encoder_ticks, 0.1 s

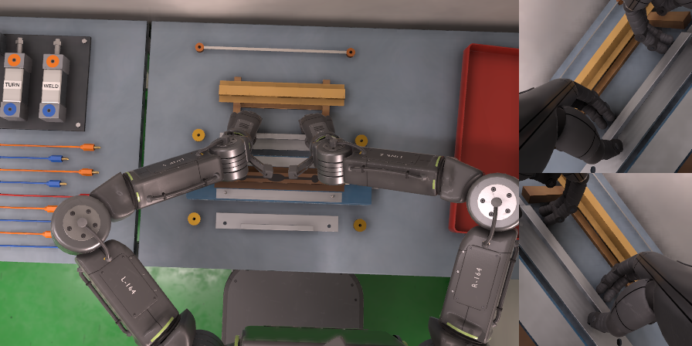R joints 105 18 -118 104 62 -55 84, 517 9 17, -7 -2 -100, 96 26 -7, 21, tips 13 23 105, 20 58 105, 6 56 105, -8 34 51, -18 33 46. L joints 105 45 -120 115 59 -51 68, 518 140 18, -6 2 -100, -96 26 7, 21, tips 12 -23 105, 19 -58 105, 5 -56 105, -8 -33 52, -18 -33 47. Torso joints 599. Base. Camera 300 108 1240, 11 1 -99, 3 -100 0
3245,2254,701,3233,2757,1422,3008,21,13,23,105,20,58,105,6,56,105,-8,34,51,-18,33,46,3247,2562,685,3353,2720,1465,2822,21,12,-23,105,19,-58,105,5,-56,105,-8,-33,52,-18,-33,47,599,0,0,2048

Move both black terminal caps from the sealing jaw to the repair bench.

3280,2272,718,3256,2794,1409,2983,29,13,17,105,20,62,105,5,61,105,-8,34,54,-18,33,48,3297,2576,682,3371,2773,1456,2791,29,12,-17,105,19,-61,105,5,-61,105,-9,-35,54,-18,-33,48,599,0,0,2048
